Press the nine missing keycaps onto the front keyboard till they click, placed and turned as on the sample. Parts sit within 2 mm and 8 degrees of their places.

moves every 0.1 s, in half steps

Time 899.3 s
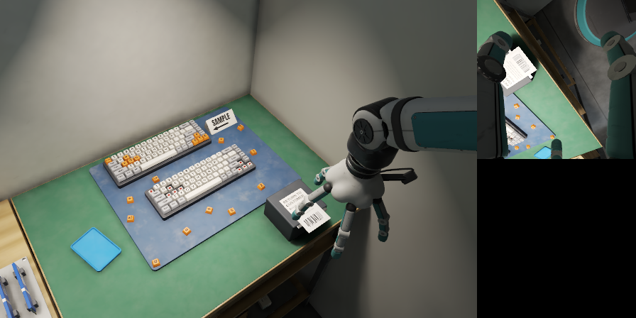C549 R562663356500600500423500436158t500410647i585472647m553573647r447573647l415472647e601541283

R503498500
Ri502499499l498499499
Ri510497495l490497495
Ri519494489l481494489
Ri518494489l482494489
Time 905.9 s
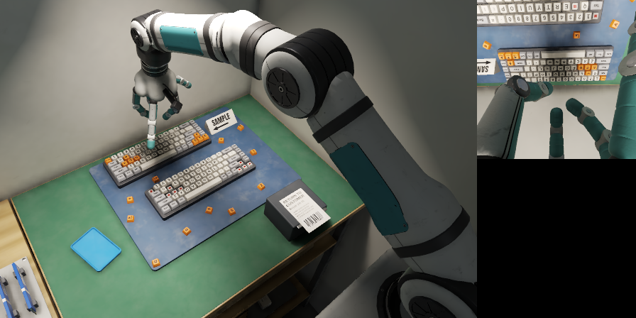C549 R458672434493599510405490531026t500479647i613463629m512517646r488517646l388464629e530580357

R503530500e499538501
R504538498e499544501
R503530500e499538501
R503516500e499526501
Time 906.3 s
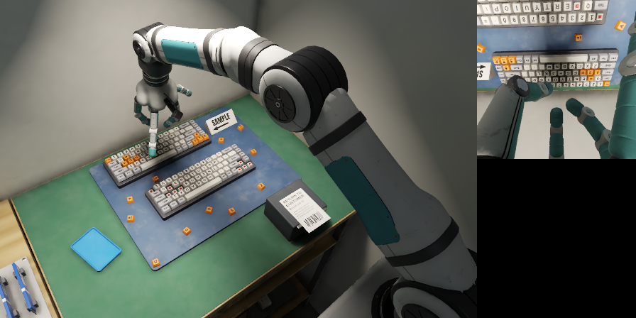C549 R458680434493599510405490531026t500479647i613463629m512517646r488517646l388464629e530588357

hold
hold
hold
hold
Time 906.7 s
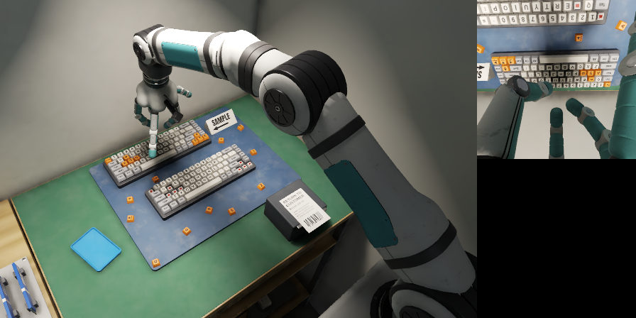C549 R458680435493599510405490531026t500479647i613463629m512517646r488517646l388464629e530588357

R515506489500504500500
R527514476497508500500
R546524458496512499500
R560536444496518499500
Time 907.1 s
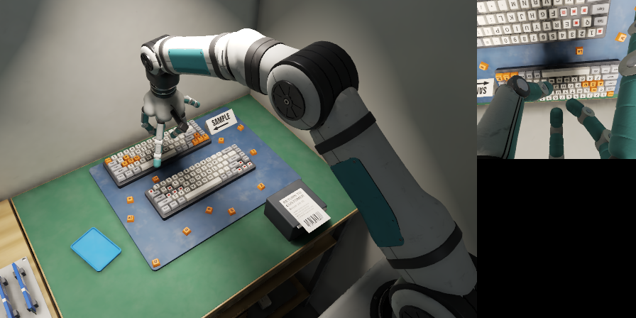C549 R464685428494599509408491537026t500479647i613463629m512517646r488517646l388464629e532583355

R572546431494522498500
R579550423491526498500
R583552421491526498500
R583552421493526496500
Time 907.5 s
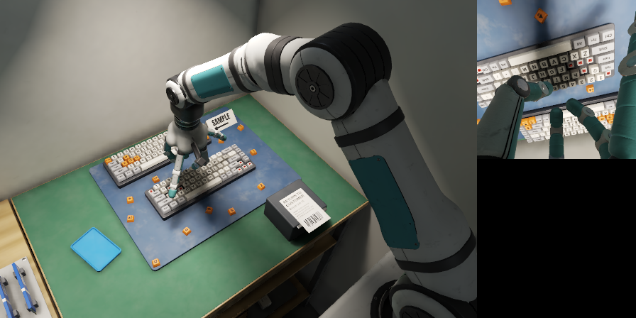C549 R481696411496600505416495554026t500479647i613463629m512517646r488517646l388464629e538573349

R580552422493526496500
R576548426493524496500
R563538441494518498500
R546526458497514497500
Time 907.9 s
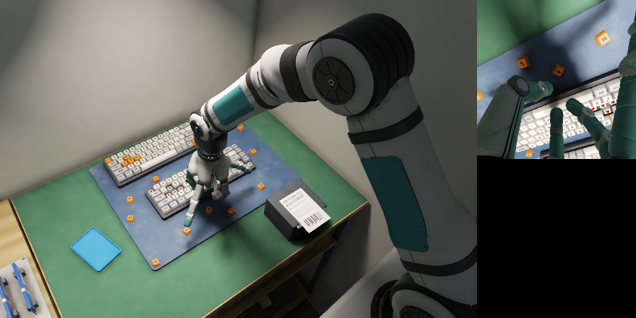C549 R495705396499600501426498567026t500479647i613463629m512517646r488517646l388464629e542568346

R530516473497508497500
R517508483499504499500
R508502494
hold
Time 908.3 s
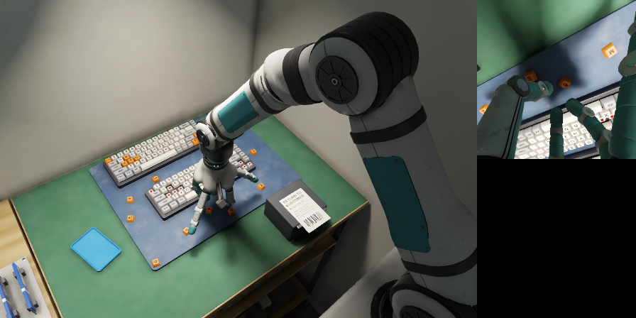C549 R497707393500600500428500569026t500479647i613463629m512517646r488517646l388464629e543567345

R503498500
hold
R500500500
R490510502500504500500
R480522504500508500500
R485538502
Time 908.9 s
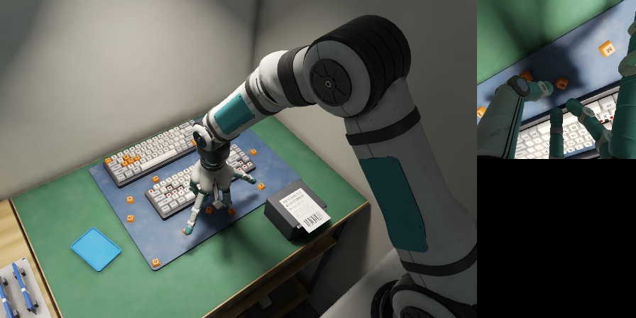C549 R495710394500600500430500571026t500479647i613463629m512517646r488517646l388464629e540569346

R494548500
R501546499
R503534500
R503518500
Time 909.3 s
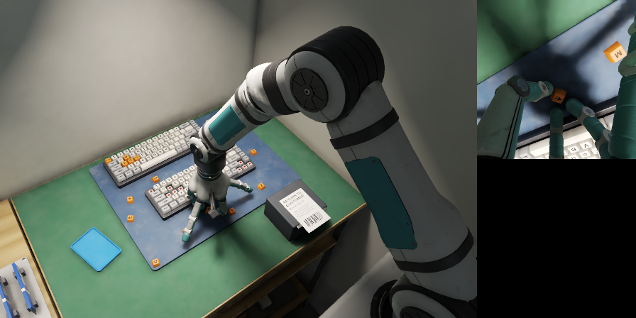C549 R494719394500600500430500572026t500479646i613463629m512517646r488517646l388464629e536575350

hold
hold
R501502501t500503500m498498500r502498500
R501500501t500506500m496495500r504495500
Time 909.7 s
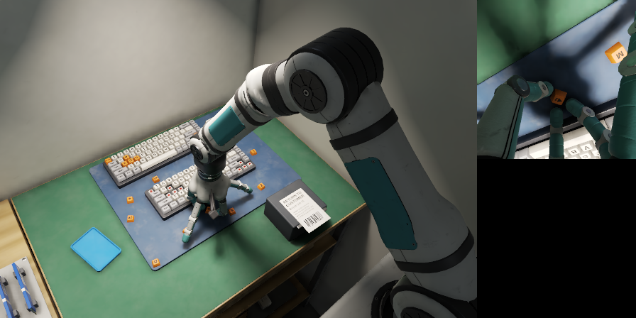C549 R494719394500600500430500572026t500479646i613463629m512517646r488517646l388464629e536575350

Rt500510500m494492500r506492500
Rt500503498m499498499r501498499l500500501
Rt500506497i497501503m497495497r503495497l502500502
Rt500506496i493502506m497495497r503496497l506502505
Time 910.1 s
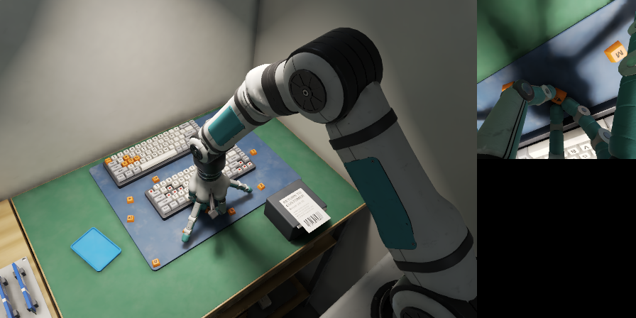C549 R494720394500600500430500572014t500485645i613463629m509512646r492512645l387464629e536575350

Ri492503507
R504496498t500505498i493502506l506502505
R504482498i494502505m497495497l506502505
R504462501500502500500i494502505l506502505
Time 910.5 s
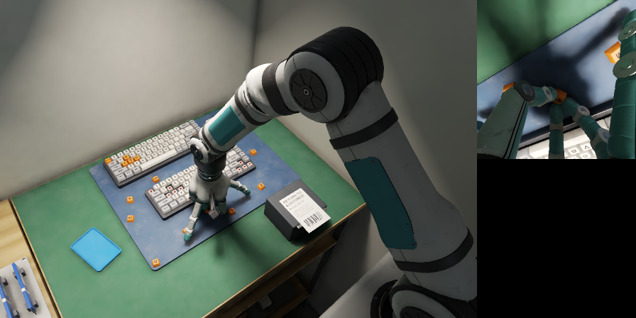C549 R494718394500600500430500572010t500487645i605466637m508512646r493509645l395466635e537574349

R509438516500508500500t500502500i497501503m498496498r501500500l506502504
R520428534500514500500i499500500l506502504
R537450567500526500500t500502499i502500499l506502504
R551482596499540499500t500503498
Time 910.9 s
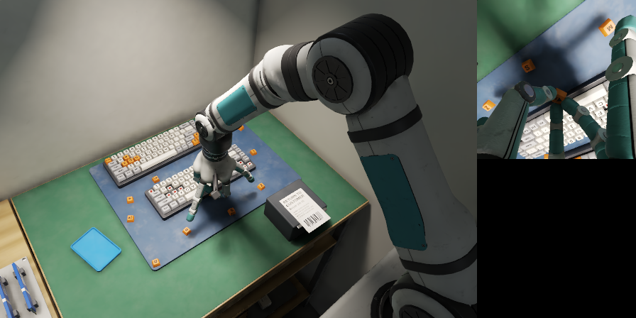C549 R498706401500600501439500579011t500486646i600467640m508512646r493510645l402468640e543569348

R557498610497546500500
R557502610500546500500
R554502602503542500500
R549506589503538500500t500504498m497495497r502499499
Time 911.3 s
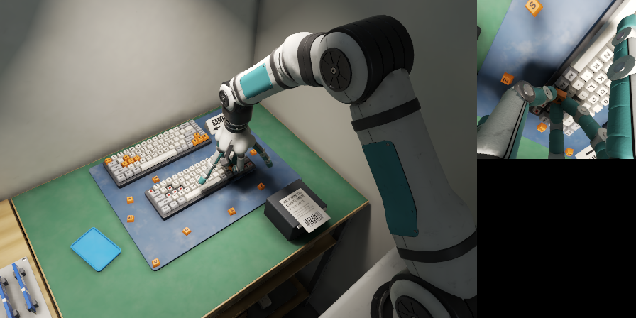C549 R510707424500600499468501595010t500487646i601467639m508512646r493510645l404469642e549575360

R535516563501526501500i501499499r502498499l501500500
R520526534500514500500l502500501
R508518512i500499500m496495497l503501501
R503506503t500503499i501500499m497496498r501500500
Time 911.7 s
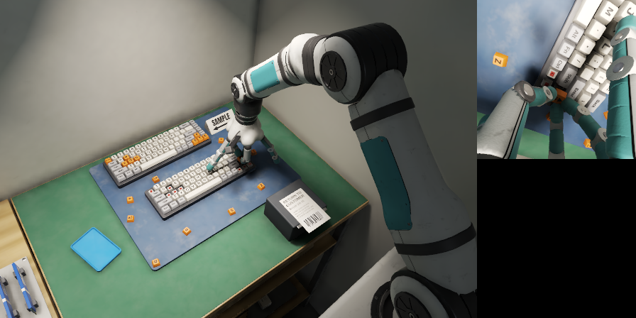C549 R515711434500600499481501598010t500487646i600467640m508512646r493509645l406469643e551581366

Ri502499498l499500500
Ri503499498l498499499
Ri500501500l497499499
hold
R500498497i499500500l499500499
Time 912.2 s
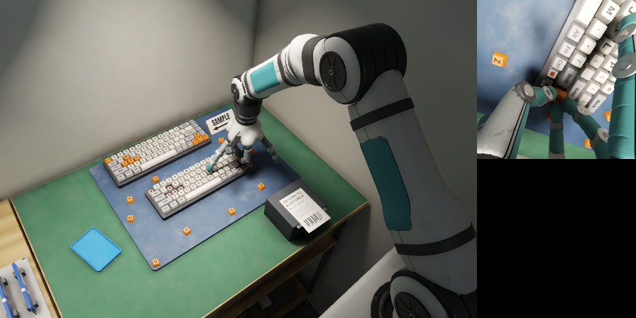C549 R516711434500600500481500598010t500487646i601468639m508512646r493510645l404469642e550581366

R498498496i499500500
Ri498500501
Ri496501502
R501498499500502500500
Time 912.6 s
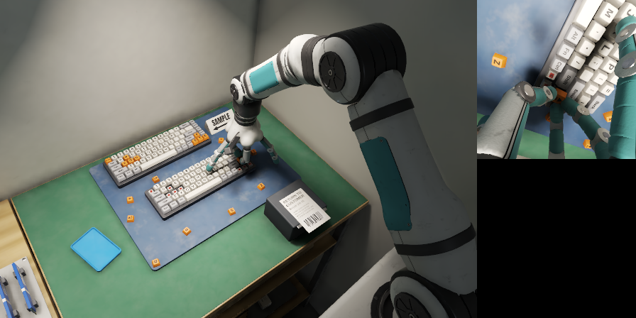C549 R515711433500600500481500598010t500487646i599468640m508512646r493510645l404469642e550581365

hold
R503498500500498500500
R504500501500492500500
R506502502500492500500
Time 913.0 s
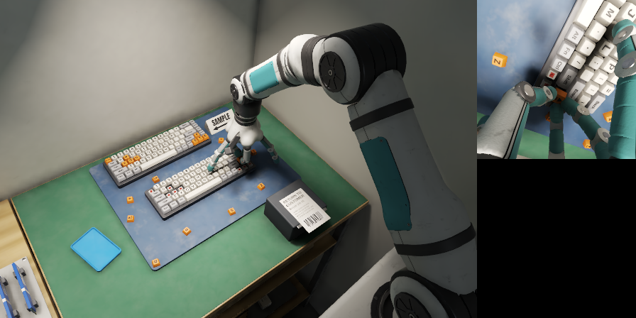C549 R515711434500600500479500598010t500487646i597468641m508512646r493510645l404469641e550581365

hold
hold
hold
R501498499501496501500t500501500m499498499
R501498499501494501500t500501500m500499500r500499500
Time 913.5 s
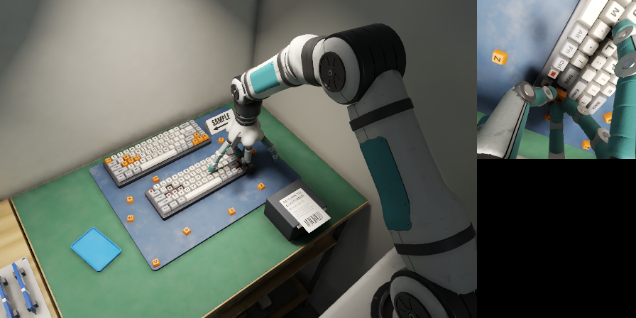C549 R516711434500600500477500597010t500487646i597468641m508512646r493510645l404469641e550581366

Rt500499500m500501500r500501500
Rm501501500r499501500
Rt500499500r499502500
Rt500498500m501501500
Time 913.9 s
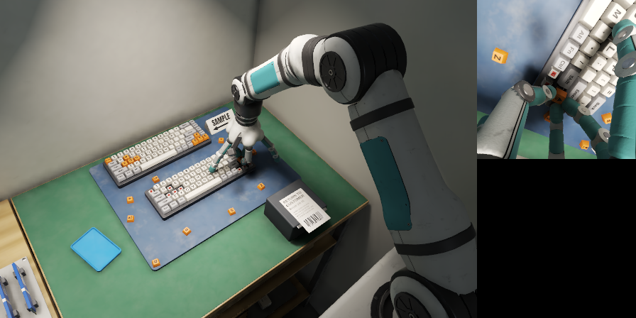C549 R516711434500600500475500597013t500485646i597468641m509513647r493510645l404469641e550581366

R501494499m501501500r499502500
R501490499i503499498r499502500l497499498
R501490499t500499500i509497494r498502501l490497494
Rt500499500i510497493r498502501l487496491
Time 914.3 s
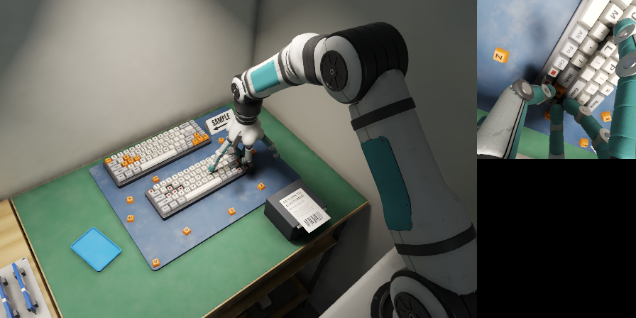C549 R516710434500600500475500597016t500484646i599468639m510514647r491512645l401468640e551580365

Ri510497493l488496491
Rt500499500i508498494l492497493
Rt500502500i507498494m499498500r501499500l494498495
R500500492t500505500m497496500r503497500
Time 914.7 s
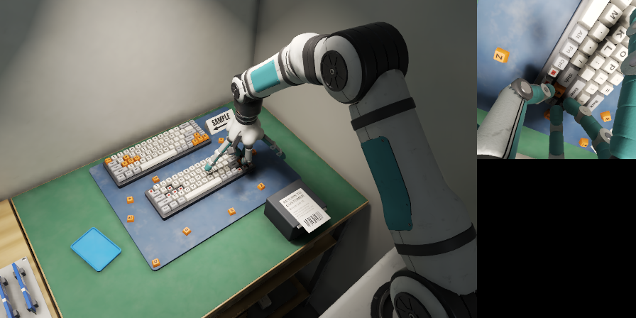C549 R516710434500600500475500597018t500483646i610464631m510514647r490513646l389464631e551580365

R498502487m497496500
R498500490t500505500m497495500r503496500
R501502496t500505500m497495500r503496500
R501508499t500505500m496495500r503496500
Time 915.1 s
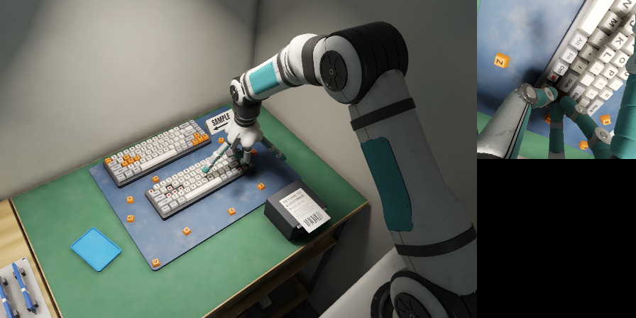C549 R515711432500600500475500597007t500489647i613464629m507509647r493510647l387463629e550580365

R503516500t500505500m495494501r503496500
R503522497t500505500m495495502r504495502
R505528494r505495502
R507530493t500505497i498500502m495496499r505498497l502500501
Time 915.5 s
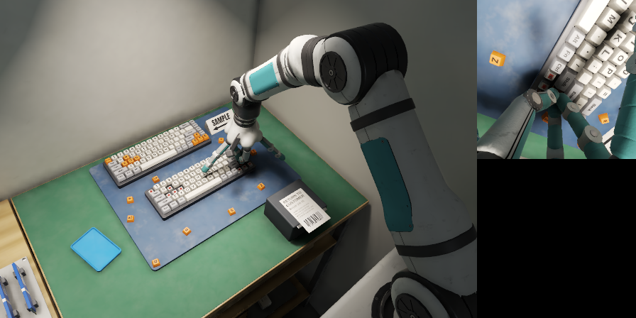C549 R514711433499600502475498597000t500491649i613464629m505502649r494504649l387463629e550580365

R505532491t500517490i497501503m489490493r509492491l503501503
Rt500525483i495501504m483484487r513487485l505502504
R506532490494500498500t500532476i494502505m479478480r518480479l506502505
R506530490i494502505r518481480l506502505
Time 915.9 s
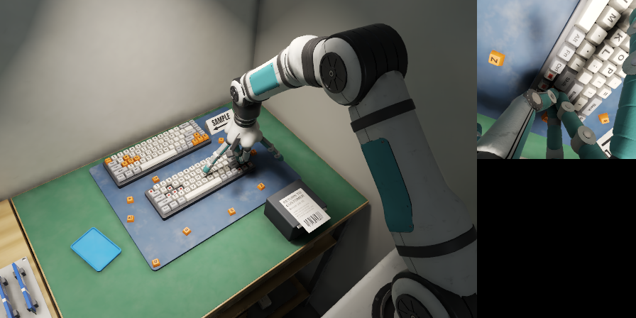C549 R514711433499600502475498597000t500492648i608465633m505500649r494502647l392465633e550581365

Rt500529478i494502505m480479481r517483482l506502505
Rt500525482i494502505m483482485r515486486l506502505
R506534490t500522486i494502504m485485488r512489489l506502504
R506536490t500518489i494502504m488489491r510492492
